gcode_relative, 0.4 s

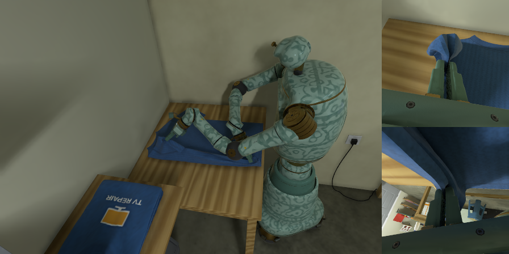R 259 176 52, -47 50 -72, -27 -87 -42, 4. L 718 171 152, 72 24 -66, 9 -96 -25, 6. Base. Camera 238 1051 1042, 27 -72 -64, -96 -25 -12

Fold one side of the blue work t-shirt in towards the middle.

T1 G91 G1 X-0.9 Y-7.1 Z-1.3 A3.0 B-1.7 C-1.5 S0.0
T2 G91 G1 X-0.4 Y-32.9 Z-9.3 A1.5 B0.4 C-2.2 S0.0
